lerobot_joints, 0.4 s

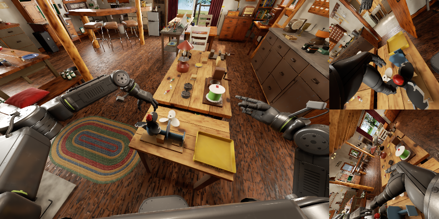R joints -15 30 45 141 76 -63 92, 415 -315 432, 55 84 1, 78 -50 -38, 61, tips 13 -11 103, 13 89 104, 5 37 63, -9 33 56, -18 32 51. L joints 77 33 -77 86 105 -67 -47, 534 44 288, 0 0 -100, 6 100 0, 64, tips 13 0 105, 20 -75 106, 5 -78 105, -8 -34 56, -18 -33 50. Torso joints 846. Base. Camera 140 -16 715, 67 -5 -74, -8 -100 -1
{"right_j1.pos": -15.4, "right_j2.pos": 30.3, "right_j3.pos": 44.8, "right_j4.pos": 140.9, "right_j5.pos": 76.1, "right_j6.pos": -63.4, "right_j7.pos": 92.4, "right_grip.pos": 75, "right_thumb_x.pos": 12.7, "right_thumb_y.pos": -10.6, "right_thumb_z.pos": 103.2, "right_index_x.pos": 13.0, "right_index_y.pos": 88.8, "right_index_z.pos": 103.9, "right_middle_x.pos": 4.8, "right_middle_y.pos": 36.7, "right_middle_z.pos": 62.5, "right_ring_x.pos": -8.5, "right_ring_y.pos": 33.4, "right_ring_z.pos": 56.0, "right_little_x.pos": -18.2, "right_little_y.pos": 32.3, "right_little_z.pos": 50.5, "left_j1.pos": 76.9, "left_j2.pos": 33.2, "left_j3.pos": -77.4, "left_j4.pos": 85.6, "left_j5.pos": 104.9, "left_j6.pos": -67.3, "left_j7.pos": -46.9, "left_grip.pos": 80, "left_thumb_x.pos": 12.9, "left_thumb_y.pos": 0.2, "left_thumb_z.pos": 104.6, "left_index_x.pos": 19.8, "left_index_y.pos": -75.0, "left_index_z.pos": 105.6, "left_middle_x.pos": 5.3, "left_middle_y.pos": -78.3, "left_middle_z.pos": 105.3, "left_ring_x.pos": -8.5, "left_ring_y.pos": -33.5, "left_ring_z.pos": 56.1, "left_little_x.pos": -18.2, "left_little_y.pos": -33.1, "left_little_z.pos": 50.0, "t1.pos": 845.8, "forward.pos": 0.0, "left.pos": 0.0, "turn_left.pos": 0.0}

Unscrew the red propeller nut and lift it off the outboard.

{"right_j1.pos": -15.5, "right_j2.pos": 30.3, "right_j3.pos": 44.8, "right_j4.pos": 141.0, "right_j5.pos": 76.2, "right_j6.pos": -63.4, "right_j7.pos": 92.3, "right_grip.pos": 75, "right_thumb_x.pos": 12.5, "right_thumb_y.pos": -10.3, "right_thumb_z.pos": 103.3, "right_index_x.pos": 13.8, "right_index_y.pos": 89.0, "right_index_z.pos": 104.3, "right_middle_x.pos": 4.7, "right_middle_y.pos": 36.1, "right_middle_z.pos": 63.0, "right_ring_x.pos": -8.5, "right_ring_y.pos": 33.4, "right_ring_z.pos": 56.4, "right_little_x.pos": -18.0, "right_little_y.pos": 32.3, "right_little_z.pos": 50.5, "left_j1.pos": 74.2, "left_j2.pos": 27.2, "left_j3.pos": -81.6, "left_j4.pos": 73.6, "left_j5.pos": 111.3, "left_j6.pos": -72.4, "left_j7.pos": -71.5, "left_grip.pos": 55, "left_thumb_x.pos": 12.8, "left_thumb_y.pos": -12.7, "left_thumb_z.pos": 104.5, "left_index_x.pos": 19.7, "left_index_y.pos": -67.5, "left_index_z.pos": 105.5, "left_middle_x.pos": 5.2, "left_middle_y.pos": -68.0, "left_middle_z.pos": 105.3, "left_ring_x.pos": -8.5, "left_ring_y.pos": -33.6, "left_ring_z.pos": 56.0, "left_little_x.pos": -18.0, "left_little_y.pos": -33.2, "left_little_z.pos": 50.1, "t1.pos": 846.0, "forward.pos": 0.1, "left.pos": 0.0, "turn_left.pos": 0.0}
